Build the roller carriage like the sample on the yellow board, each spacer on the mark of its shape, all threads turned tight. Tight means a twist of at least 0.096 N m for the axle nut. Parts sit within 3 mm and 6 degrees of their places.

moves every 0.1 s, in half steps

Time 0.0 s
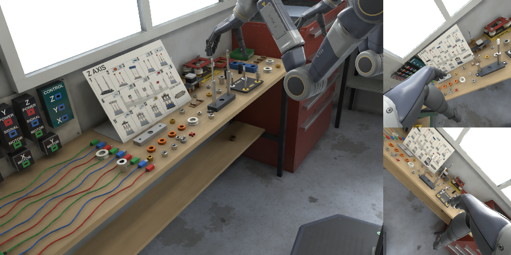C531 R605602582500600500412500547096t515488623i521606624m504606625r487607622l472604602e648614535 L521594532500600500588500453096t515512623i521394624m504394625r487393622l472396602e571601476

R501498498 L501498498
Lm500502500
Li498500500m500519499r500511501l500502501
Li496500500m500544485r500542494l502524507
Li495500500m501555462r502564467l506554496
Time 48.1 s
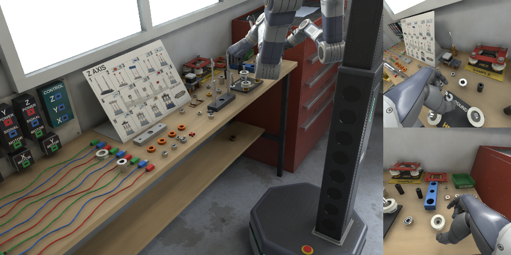C531 R587660673455585472447500585047t515504624i515589626m506544574r490541566l479539560e631621590 L533643630489594532595500531030t515484624i515422626m506456574r490459563l479461558e557615546

L412538492500458500500r500500502
L414540493502460501500r500500502l500500501
L425540493502464501500
L440538494500470500500
L460534495500480500500
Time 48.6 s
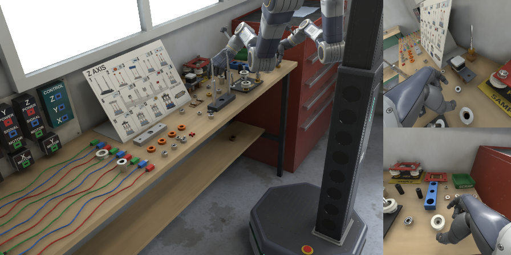C531 R587660673455585472447500585047t515504624i515589626m506544574r490541566l479539560e631621590 L511654628479594526578500563030t515484624i515422626m506456574r490459566l479461559e553610554

L476528495500488500500
L489516495
hold
hold
hold
hold
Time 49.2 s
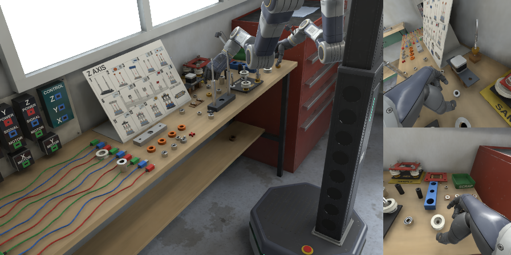C531 R587660673455585472447500585047t515504624i515589626m506544574r490541566l479539560e631621590 L507659628478594525574500567030t515484624i515422626m506456574r490459566l479461559e552609556

L496514504t500496500i500505500
L489530508t500495500
L489534508t500495500i500506500
L490532506t500496500i500506500
L493522505t500496500i500506500
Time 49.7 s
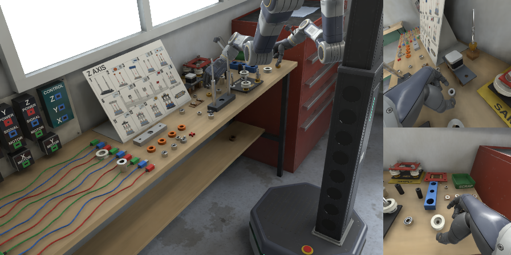C531 R587660673455585472447500585047t515504624i515589626m506544574r490541566l479539560e631621590 L505666630478594525574500567022t515479624i515429626m506456574r490459566l479461559e551606559

L497514501t500496500i500506500
Lt500496500i500506500
Lt500496500i500506500
Lt500495500i501506500
Lt500495500i501506500
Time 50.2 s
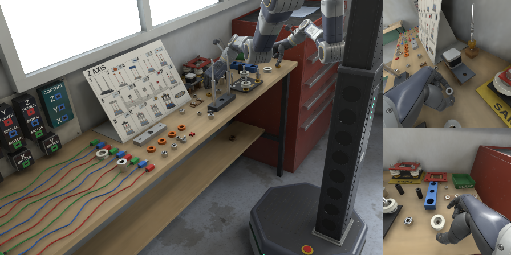C531 R587660673455585472447500585047t515504624i515589626m506544574r490541566l479539560e631621590 L505668630478594525574500567011t515473625i515438626m506456574r490459566l479461559e551605560

Lt500495500i501506500
Lt500498499i500503499
Lt500494498i500507497m500500498r500500499l500499499
Lt500490497i501511496m500500497r500500497l501500497
L501496498t501489497l501500497
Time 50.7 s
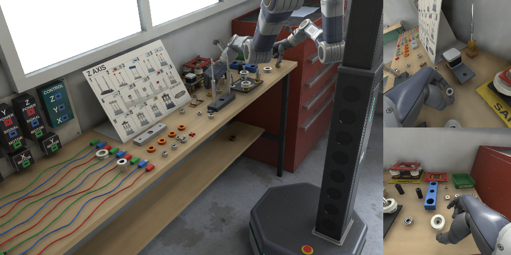C531 R587660673455585472447500585047t515504624i515589626m506544574r490541566l479539560e631621590 L505668630478594525574500567008t515472624i516441625m507456573r490459565l479461558e551605560

L512480499502508501500t501488497m500500497r500500497l501499497
L526462497500516500500m500500497r500500497l501500497
L543442495500522500500i502511496m500500497l500500498
L555428494500530500500m500500497r500500497l500500498
L563424491500536500500m500500497l500500498
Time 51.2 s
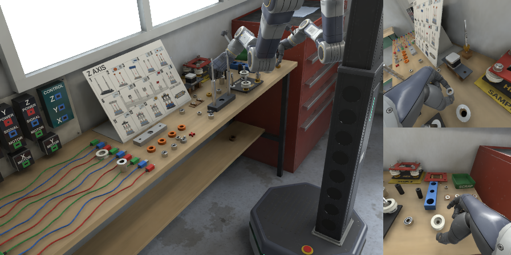C531 R587660673455585472447500585047t515504624i515589626m506544574r490541566l479539560e631621590 L514656630482594529585500553008t515471624i516441625m507456569r490460560l479461554e554611552

L564426488500540500500m500500497r500499497l500499498
L562444480499540502500
L558468473499536502500t501488497m500500497l500499499
L545490473500528500500r499499498l500499499
L531504475501520498500
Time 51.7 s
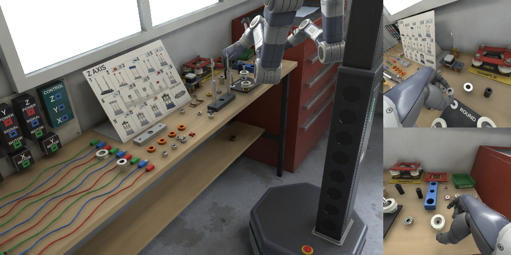C531 R587660673455585472447500585047t515504624i515589626m506544574r490541566l479539560e631622590 L530643625492594533598500522008t515471624i516441625m507456564r490459557l479459552e557618539

L515506483m500499498r499499499l500499499
hold
hold
hold
hold
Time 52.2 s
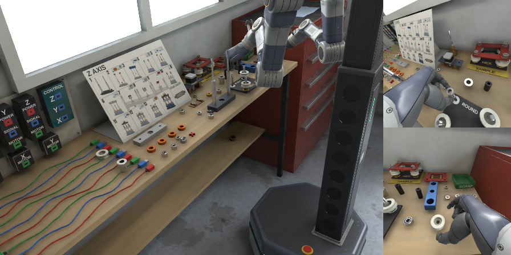C531 R587660673455585472447500585047t515504624i515589626m506544574r490541566l479539560e631622590 L532644623494594533598500518008t515471624i516441625m507455562r490458556l478458551e557619536

R493512492t500506500i500496500 L500504500
R487528487 L499512502
R485532486i500496500 L500512500
R485528486t500505500i500496500 L501510498
R489520490t500505500i500495500 L499510497
